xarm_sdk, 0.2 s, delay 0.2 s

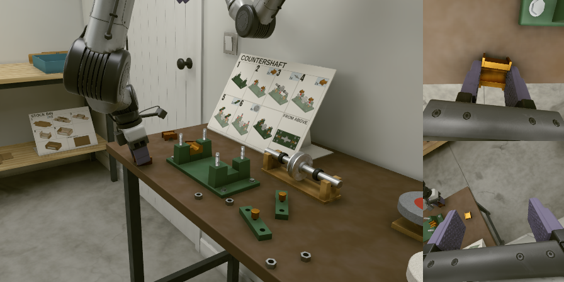R 593 -162 454, 25 72 -64, 94 -34 -1, 94. L 274 172 23, -4 -24 -97, -99 15 0, 36. Base. Camera -651 594 437, 76 -55 -34, -58 -81 2
right.set_servo_cartesian([592.7, -162.0, 454.3, -179.1, -50.0, 69.6])
right.set_gripper_position(850)
left.set_servo_cartesian([273.8, 172.5, 22.8, 179.8, -14.0, -98.6])
left.set_gripper_position(325)
base.move(0.0, 0.0, 0.0)

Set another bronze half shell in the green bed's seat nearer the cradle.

right.set_servo_cartesian([592.8, -162.0, 454.6, -179.1, -50.0, 69.6])
left.set_servo_cartesian([262.9, 166.7, 66.6, 180.2, -14.3, -98.2])
left.set_gripper_position(0)
